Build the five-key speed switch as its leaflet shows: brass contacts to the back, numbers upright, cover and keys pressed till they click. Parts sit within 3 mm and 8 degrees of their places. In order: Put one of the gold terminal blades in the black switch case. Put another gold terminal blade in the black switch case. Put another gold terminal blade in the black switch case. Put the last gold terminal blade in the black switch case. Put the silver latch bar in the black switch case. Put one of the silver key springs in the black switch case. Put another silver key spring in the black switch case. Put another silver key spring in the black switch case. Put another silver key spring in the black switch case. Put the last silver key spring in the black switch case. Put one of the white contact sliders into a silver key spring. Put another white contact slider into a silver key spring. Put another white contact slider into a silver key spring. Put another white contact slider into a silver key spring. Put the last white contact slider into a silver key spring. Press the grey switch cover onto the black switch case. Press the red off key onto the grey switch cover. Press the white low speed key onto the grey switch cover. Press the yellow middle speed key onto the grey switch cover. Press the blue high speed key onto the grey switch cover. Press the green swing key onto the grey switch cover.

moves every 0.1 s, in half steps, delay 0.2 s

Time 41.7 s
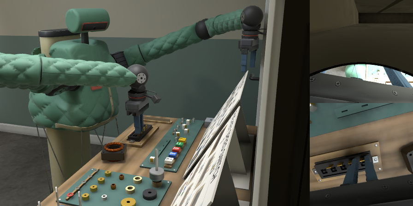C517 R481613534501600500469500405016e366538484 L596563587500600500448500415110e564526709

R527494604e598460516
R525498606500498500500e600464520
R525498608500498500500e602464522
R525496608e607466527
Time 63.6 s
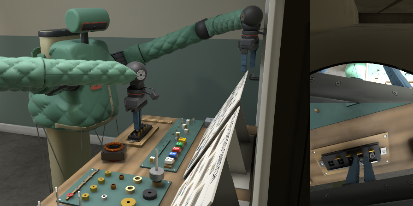C517 R479611541500600500469500405011e368542483 L596563587500600500448500414110e564526709

hold
R500498502
R500502502
R500506504
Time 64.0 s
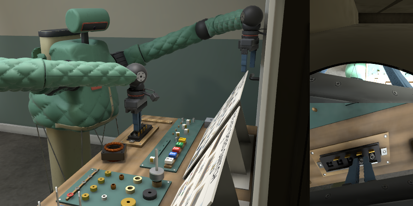C517 R479613541500600500469500405011e368542483 L596563587500600500448500415110e564526709

R500506504
R498502502
R498498502
hold
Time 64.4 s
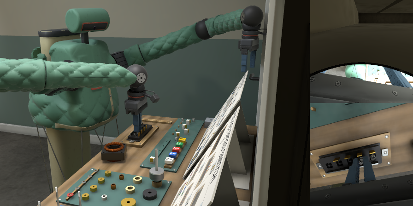C517 R479614541500600500469500405011e369543483 L596563587500600500448500415110e564526709

hold
hold
R500504502
R500510502500500500505
R498508502
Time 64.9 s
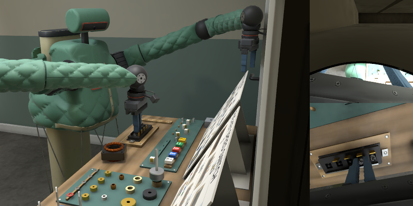C517 R479614541500600500469500405011e368543483 L596563587500600500448500415110e564526709

hold
hold
hold
hold
R500486504
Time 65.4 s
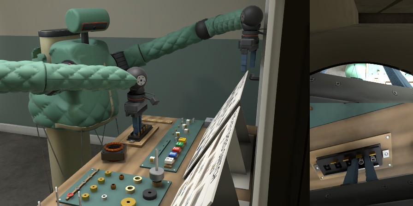C517 R479616541500600500469500405016e368544482 L596563587500600500448500415110e564526709

R502476502e510488503
R508468501
R518466499500500500505
R544474492
R567486486e571478506
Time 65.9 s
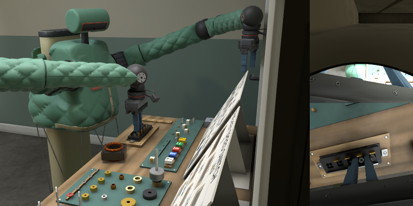C517 R480613541500600500469500405016e369542483 L596563587500600500448500415110e564526709

R587494483
R595496480
R597498480
R591498481e591490515
